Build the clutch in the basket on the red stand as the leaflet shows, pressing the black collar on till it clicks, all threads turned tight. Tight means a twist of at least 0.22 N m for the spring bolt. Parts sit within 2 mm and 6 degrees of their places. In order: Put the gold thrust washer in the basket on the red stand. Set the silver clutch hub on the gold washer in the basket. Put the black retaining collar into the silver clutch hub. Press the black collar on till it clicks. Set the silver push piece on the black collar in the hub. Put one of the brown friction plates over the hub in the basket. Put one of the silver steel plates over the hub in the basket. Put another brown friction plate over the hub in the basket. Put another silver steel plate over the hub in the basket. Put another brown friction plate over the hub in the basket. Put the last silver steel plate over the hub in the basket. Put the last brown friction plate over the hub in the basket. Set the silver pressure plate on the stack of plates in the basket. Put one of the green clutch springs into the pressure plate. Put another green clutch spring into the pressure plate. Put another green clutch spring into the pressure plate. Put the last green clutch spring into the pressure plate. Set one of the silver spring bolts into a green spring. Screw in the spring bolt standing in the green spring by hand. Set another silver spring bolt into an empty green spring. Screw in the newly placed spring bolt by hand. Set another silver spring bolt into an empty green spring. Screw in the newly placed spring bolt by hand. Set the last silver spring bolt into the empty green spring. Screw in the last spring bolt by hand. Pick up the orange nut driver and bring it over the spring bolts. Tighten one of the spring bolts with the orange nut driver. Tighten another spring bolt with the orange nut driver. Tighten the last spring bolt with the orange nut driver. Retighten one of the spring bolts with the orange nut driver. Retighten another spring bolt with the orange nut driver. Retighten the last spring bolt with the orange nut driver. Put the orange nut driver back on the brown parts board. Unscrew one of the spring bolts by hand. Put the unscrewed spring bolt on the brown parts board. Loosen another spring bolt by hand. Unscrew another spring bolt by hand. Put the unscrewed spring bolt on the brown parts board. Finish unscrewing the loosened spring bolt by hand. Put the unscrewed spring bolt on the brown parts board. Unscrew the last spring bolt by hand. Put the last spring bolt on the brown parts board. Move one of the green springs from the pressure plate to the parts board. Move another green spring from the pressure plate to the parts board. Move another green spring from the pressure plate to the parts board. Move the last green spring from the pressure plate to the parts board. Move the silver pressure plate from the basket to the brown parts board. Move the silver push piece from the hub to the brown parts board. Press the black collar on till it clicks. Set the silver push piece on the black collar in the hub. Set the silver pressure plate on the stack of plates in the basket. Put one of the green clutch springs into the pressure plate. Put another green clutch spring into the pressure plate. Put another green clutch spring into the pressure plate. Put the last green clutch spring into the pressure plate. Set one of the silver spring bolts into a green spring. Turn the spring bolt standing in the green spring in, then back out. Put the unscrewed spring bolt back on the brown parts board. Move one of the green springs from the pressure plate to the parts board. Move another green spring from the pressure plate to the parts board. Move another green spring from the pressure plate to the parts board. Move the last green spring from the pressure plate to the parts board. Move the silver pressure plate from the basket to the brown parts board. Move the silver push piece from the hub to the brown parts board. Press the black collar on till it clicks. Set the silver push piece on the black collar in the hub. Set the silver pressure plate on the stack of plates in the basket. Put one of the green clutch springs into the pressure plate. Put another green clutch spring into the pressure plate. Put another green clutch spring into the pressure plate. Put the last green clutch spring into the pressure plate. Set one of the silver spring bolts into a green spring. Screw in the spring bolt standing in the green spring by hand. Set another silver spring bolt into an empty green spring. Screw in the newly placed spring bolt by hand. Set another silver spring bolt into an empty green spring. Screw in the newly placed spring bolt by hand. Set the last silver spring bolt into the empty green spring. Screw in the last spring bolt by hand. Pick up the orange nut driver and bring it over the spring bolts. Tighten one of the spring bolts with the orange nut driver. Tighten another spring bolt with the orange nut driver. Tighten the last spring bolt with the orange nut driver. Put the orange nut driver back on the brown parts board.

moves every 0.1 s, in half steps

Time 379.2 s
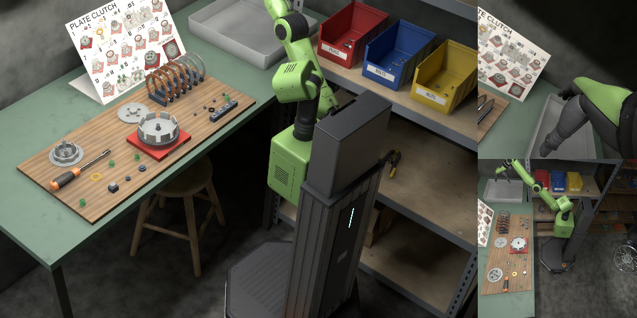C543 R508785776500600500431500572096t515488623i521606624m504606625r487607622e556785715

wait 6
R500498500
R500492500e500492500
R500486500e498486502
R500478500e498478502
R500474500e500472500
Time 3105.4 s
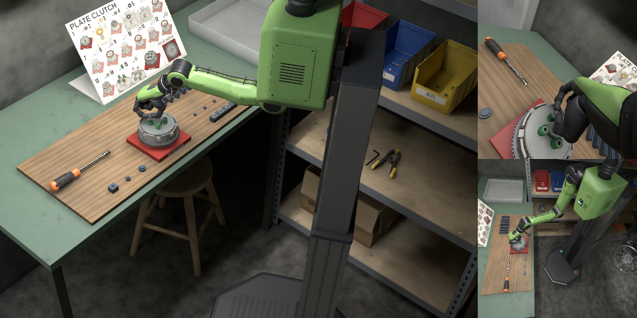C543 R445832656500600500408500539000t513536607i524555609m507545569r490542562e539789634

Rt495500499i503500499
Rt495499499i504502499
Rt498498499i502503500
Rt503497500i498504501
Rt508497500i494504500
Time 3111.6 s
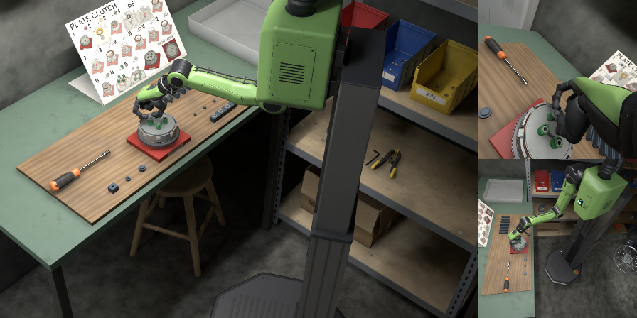C543 R445833657500600500408500539000t508536606i527556608m507545569r490542562e540789634

Rt507497500i494504500
Rt509497500i491504500
Rt507499500i493501500
Rt504502499i497497499
Rt501506498i500492498
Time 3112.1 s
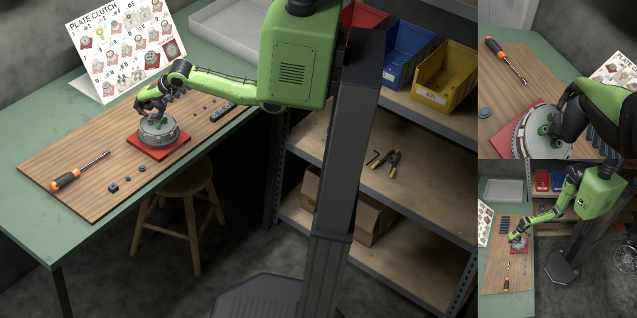C543 R445833657500600500408500539003t518533606i518559608m507545569r490542562e540789634

Rt500508497i501490497
Rt499508498
hold
Rt499508497i502492496
Rt498508496
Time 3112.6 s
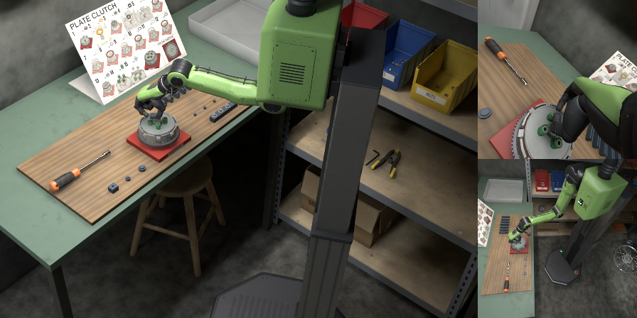C543 R445832657500600500408500539000t518535606i518556608m507545569r490542562e540789634

Ri503492496
Rt498509496
Ri501491496
Rt499509497
hold
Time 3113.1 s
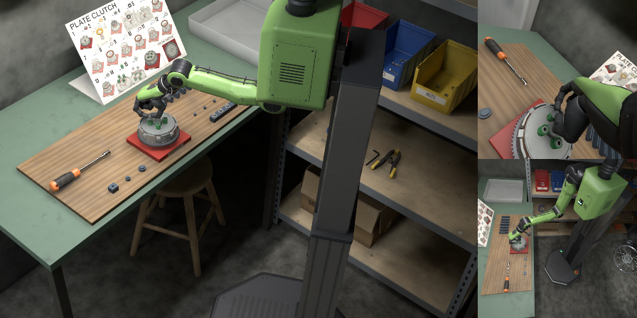C543 R445832657500600500408500539000t514536606i523555609m507545569r490542562e539789634

Rt496502499i502499499
Rt495499499i504501499
Ri504502499
Rt500498500i501504500
Rt505497500i496504500
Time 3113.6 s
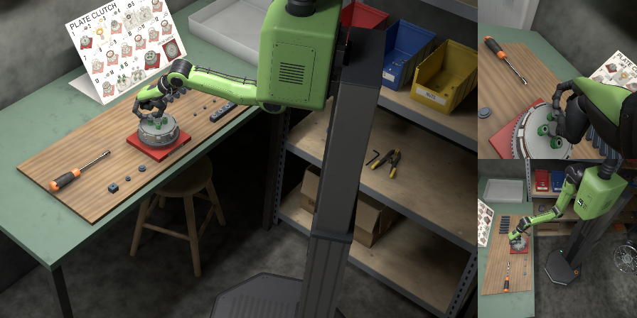C543 R445833657500600500408500539000t509536606i527556608m507545569r490542562e540789634

Rt508497500i492504500
Rt508498500i492502500
Rt505501500i495499500
Rt502504499i499494499
Rt501508498i501491498
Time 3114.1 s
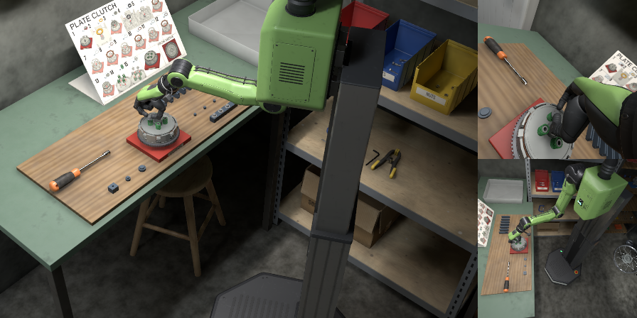C543 R445833657500600500408500539002t518534606i518558608m507545569r490542562e540789634

Rt499508497i501491497
hold
Ri502492497
Rt499507496i502492496
Rt498508496
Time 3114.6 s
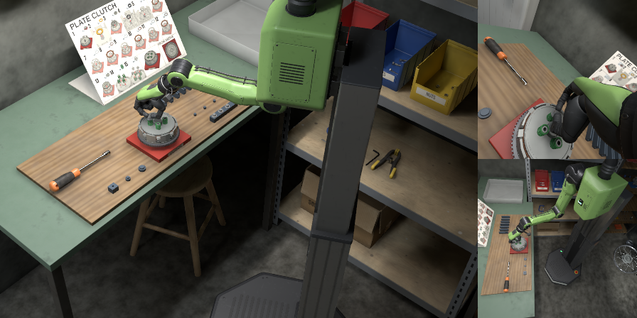C543 R445832657500600500408500539000t517535606i520556609m507545569r490542562e540789634

Ri502492496
Rt498509497
Ri501491496
Rt499510497
Rt501508497i500493497
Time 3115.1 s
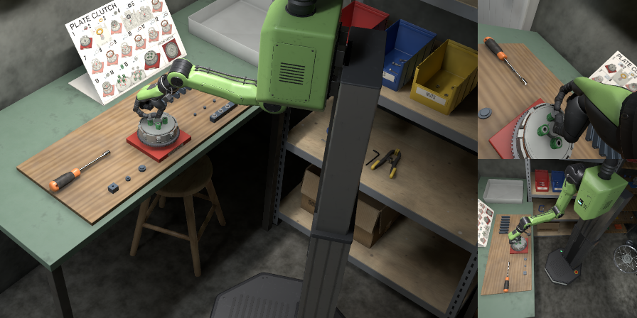C543 R445832657500600500408500539000t513536607i523555609m507545569r490542562e539789634

Rt499505498i501496498
Rt496500499i503500499
Rt495499499i503503500
Rt497498499i501504500
Rt503497499i498505500
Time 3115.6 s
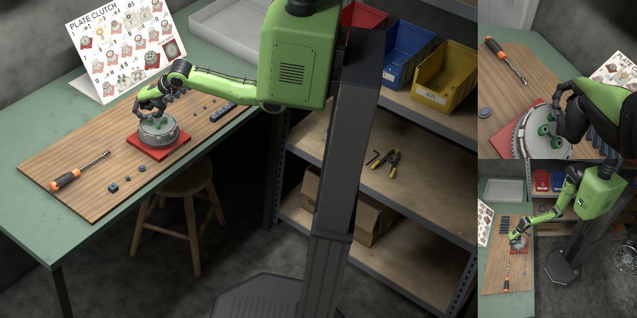C543 R445833657500600500408500539000t509536606i527557608m507545569r490542562e540789634

Rt507497500i494504500
Rt508497500i492503500
Rt499500500i501500500
Rt500499500i500501500m500499503r500499503
Rt502499501i498502500m500499505r500498504
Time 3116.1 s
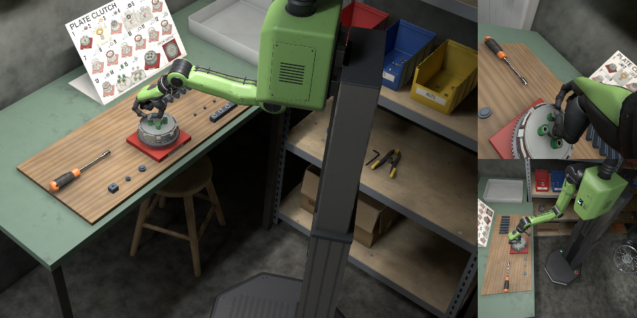C543 R445833657500600500408500539004t514533606i523560608m507544570r490541564e540789634

Rt504500501i495501500m500499505
Ri497500500
hold
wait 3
R500500500500498500500
R500498500
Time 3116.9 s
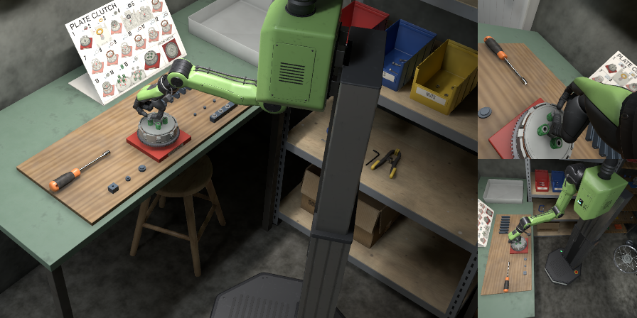C543 R445833657500600500408500539004t517533607i519561608m507543574r490540566e540789634

hold
R500498500500500500500
R500500500
hold
Rt500504500i500495500
hold
Rt500500499i500494500
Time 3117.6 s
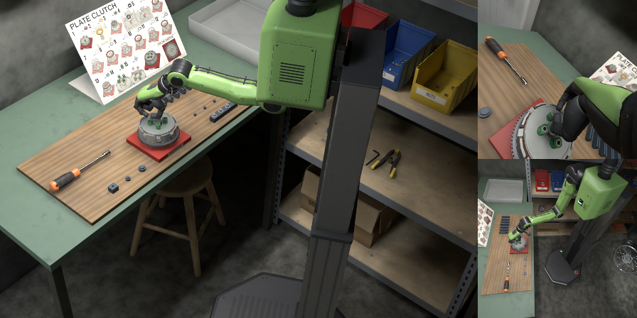C543 R445832657500600500408500539000t517535607i518557609m507543574r490540566e540789634

Rt500498499
Rt501501498i501498498m500500499
Rt501503498i501497497m500500497r500501498
Rt500503499r500500497
Ri500498499m500500497
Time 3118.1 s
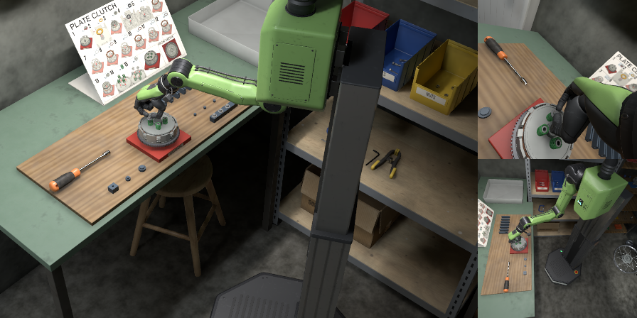C543 R445832657500600500408500539000t517534606i519556608m507543572r490540564e540789634

Rm500500497r500500497
Rm500500497
hold
Rr500501499
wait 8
Rt501503498m500500501r500500501
Rt500498500i500504500m500500503r500500502
Ri500505500r500500503
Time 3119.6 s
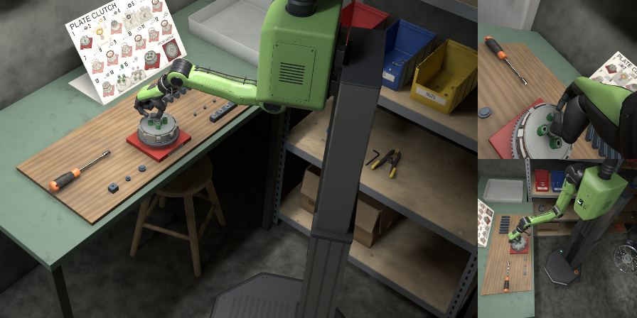C543 R445832657500600500408500539000t517535606i519556607m507543569r490541561e540789634

Rm500500503r500500503
Rt501499500m500500502
Rm500500502r500500502
Ri499499500m500501502
Rt501502499i500496499r500500502
Rt500506498i501492498
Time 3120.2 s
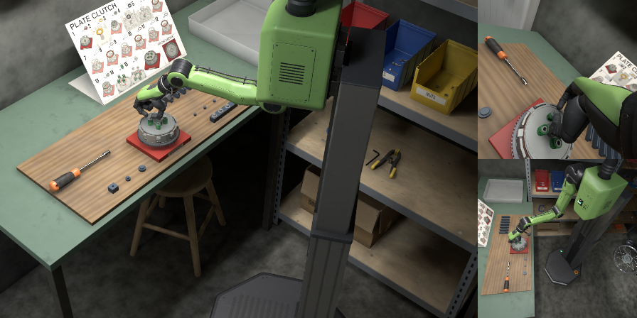C543 R445833657500600500408500539003t518533605i518559607m507544574r490541566e540789634

Rt500508498i501490498m500500501
Rt498507498i501492498
Rm500500501
Rt498507497i502493496
Rt498508496r500500501
hold
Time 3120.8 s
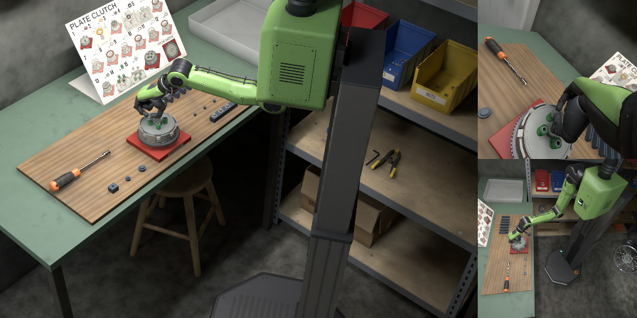C543 R445832657500600500408500539000t516535607i520556608m507544575r490541567e540789635

Rt498509496i502492496m500500501
hold
Rt499509497
Ri500492497
Rt497501500i502499500
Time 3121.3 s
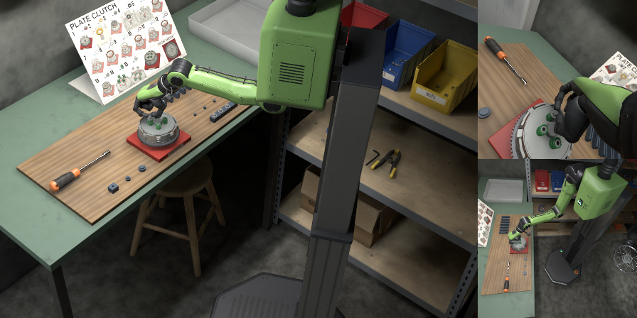C543 R445832657500600500408500539000t512537606i524555608m507544576r490541567e539789635

Rt496498500i504501500
Ri503503499
Rt500497500i501504500
Rt505497499i496505500
Rt509497499i492504500
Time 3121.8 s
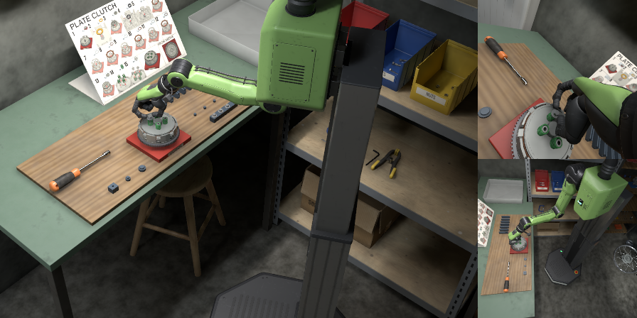C543 R445833657500600500408500539001t510535606i526558608m507544576r490541567e540789634

Rt509497500i492503500
Rt505500500i495499500
Rt502504499i499494498
Rt501508498i501490497
Rt499508498i501491497
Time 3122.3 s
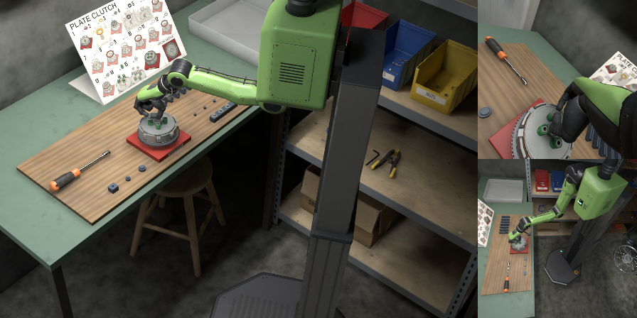C543 R445833657500600500408500539001t518535606i519556607m507544576r490541567e540789634

hold
Rt498507497
R500502500i502493497
Rt498508496
Ri503492497
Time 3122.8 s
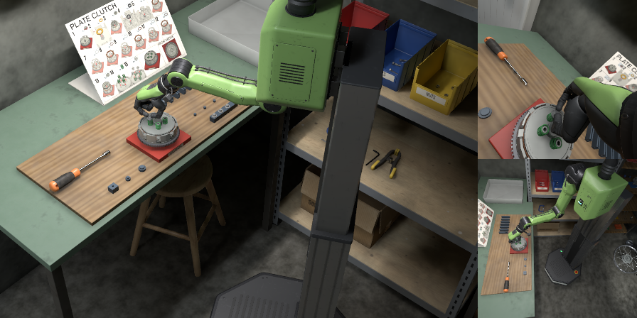C543 R445832657500600500408500539000t516535606i520556608m507544576r490541567e540789634

Rt498509497
hold
Ri499492496
Rt497501499i502498499
Rt495499499i503500499
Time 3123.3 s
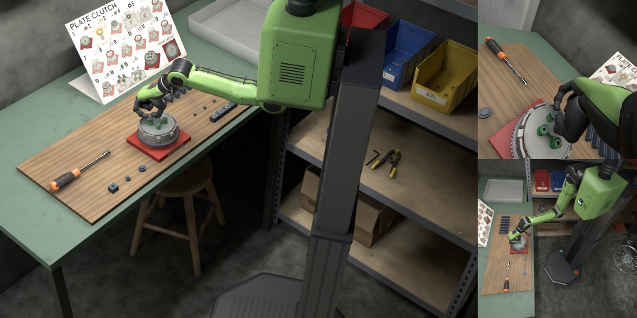C543 R445832657500600500408500539000t512537607i525554608m507544576r490541567e540789634

Rt495498499i504503499
Rt498498500i502504500
Rt503497500i498505500
Rt507497500i493504500
Rt509497500i491503500
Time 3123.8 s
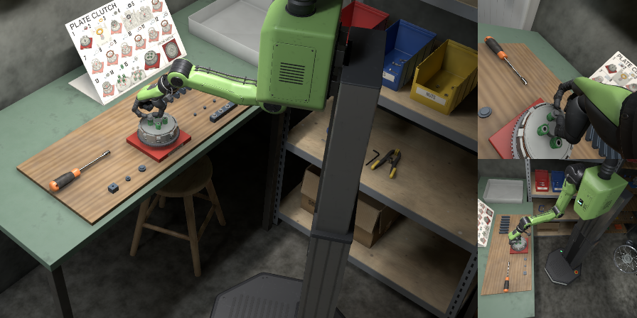C543 R445833657500600500408500539003t511534606i524559608m507544576r490541567e540789634

Rt507499500i494500500
Rt504503499i498496499
Rt502507498i501492498
Rt501508498i501491498
Rt499507498i501493498
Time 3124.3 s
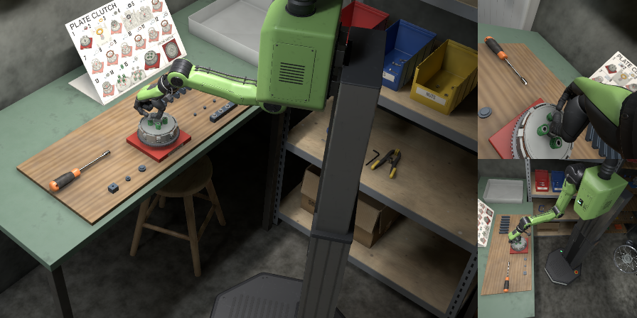C543 R445832657500600500408500539000t518535606i519556607m507544576r490541567e540789634

Ri501493497
Rt498507497
Rt498507496i502492496
Rt497508496
Ri502492496
Rt498509496i501492496
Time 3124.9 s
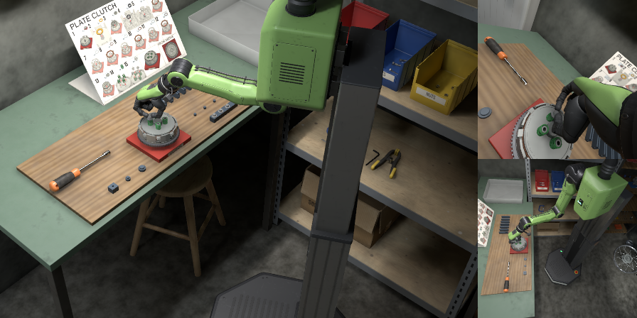C543 R445832657500600500408500539000t514536606i522556608m507544576r490541567e540789634

Rt499509497
Ri499492496
Rt497500500i503499500
Rt495498500i503502500
Ri503503500
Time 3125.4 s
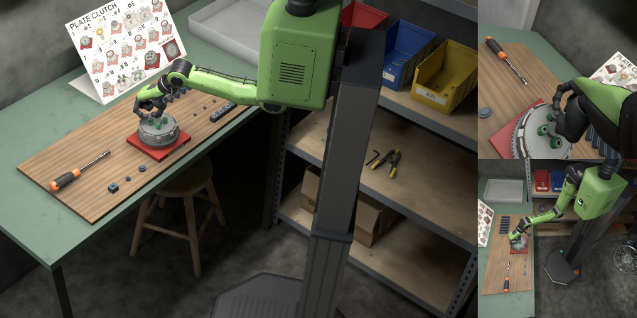C543 R445832657500600500408500539000t509537606i526554608m507544576r490541567e540789634

Rt501497500i500505500
Rt506497499i495504500
Rt510497499i492504500
Rt508498499i492501499
Rt505501500i496498499
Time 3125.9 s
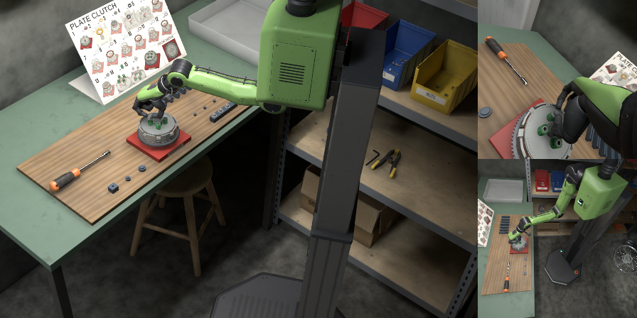C543 R445833657500600500408500539004t517533605i520560608m507544576r490541567e540789634

Rt502505499i500493498
Rt501508498i502491498
Rt499507498i501492498
hold
Rt498507497
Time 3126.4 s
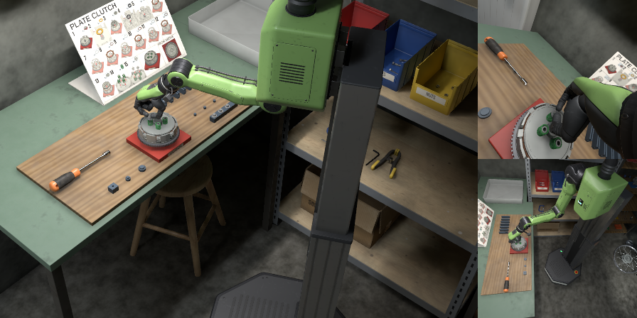C543 R445832657500600500408500539000t518535607i519556608m507544576r490541567e540789634

Ri502493496
Rt498508496i503492496
Rt498508496
Rt497509496
Ri500492496
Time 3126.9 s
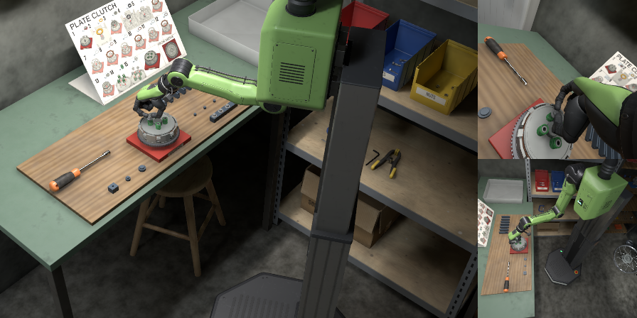C543 R445832657500600500408500539000t514536607i523555608m507544576r490541567e540789634

Ri499492496
Rt497501500i502498500
Rt496499500i503501500
Rt496498500i504503500
Rt499497500i502504500
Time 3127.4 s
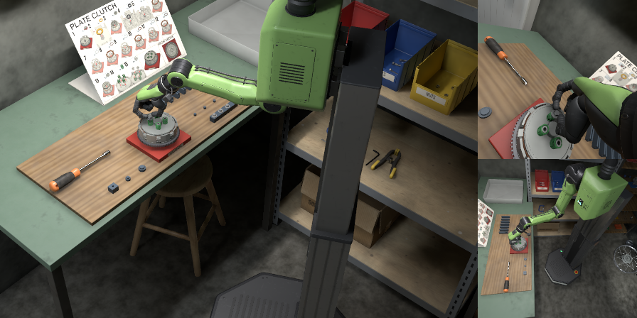C543 R445833657500600500408500539000t508536606i527555608m507544576r490541567e540789634

Rt504497500i497505500
Rt508497500i492504500
Rt509498500i491503500
Rt506500499i494499499
Rt503503498i498495498
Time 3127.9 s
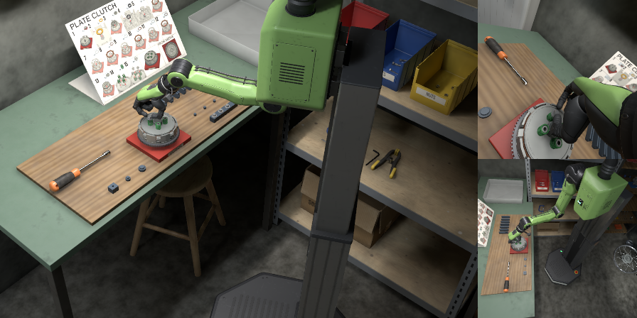C543 R445833657500600500408500539004t517533606i518560608m507544576r490541567e540789634

Rt501507498i501491498
Rt501508498i502491498
Rt499507498i501493498
hold
Rt498507497i502493496
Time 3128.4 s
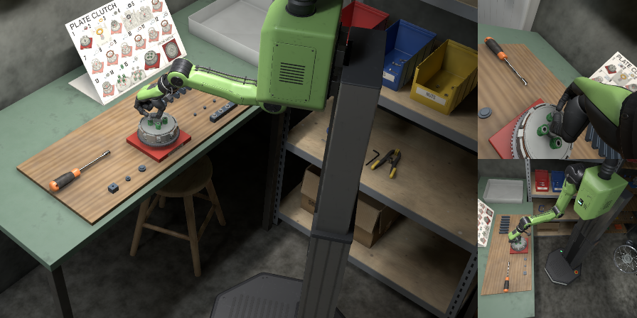C543 R445832657500600500408500539000t517535606i519556608m507544576r490541567e540789634

Rt498508497
Rt497508496i502492496
Ri501492496
Rt498509496
Ri500491496
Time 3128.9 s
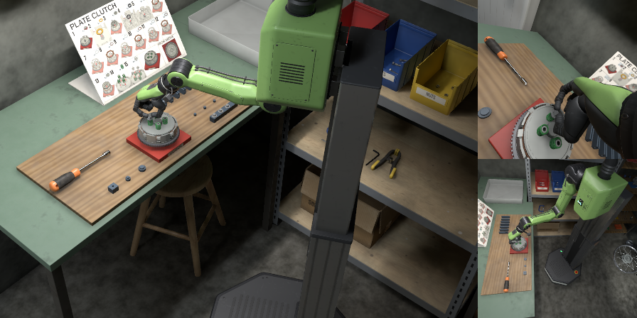C543 R445832657500600500408500539000t512537606i523555608m507544576r490541567e540789634

hold
Rt497500500i503500500
Rt495498500i503503500
Rt497498500
Rt501497500i499505500
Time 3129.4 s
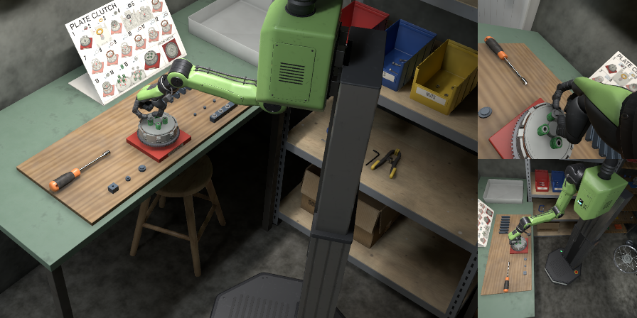C543 R445833657500600500408500539000t508536606i527557608m507544576r490541567e540789634

Rt507497499i494504499
Rt510497500i492504500
Ri493501500
Rt504502499i497497499
Rt501506498i500492498
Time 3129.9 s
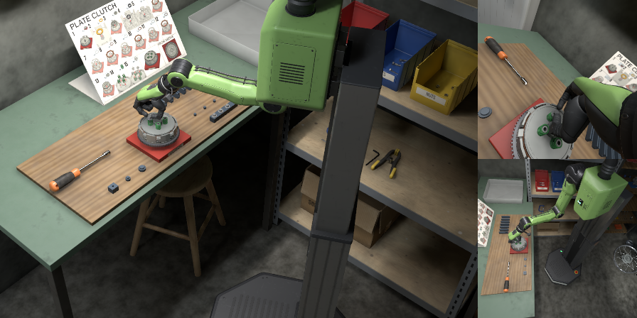C543 R445833657500600500408500539002t518534605i518559607m507544576r490541567e540789634

Rt501508497i502490497
Rt499507498
Ri501493497
Rt498507497
Rt498507497
Rt498508496i502492496
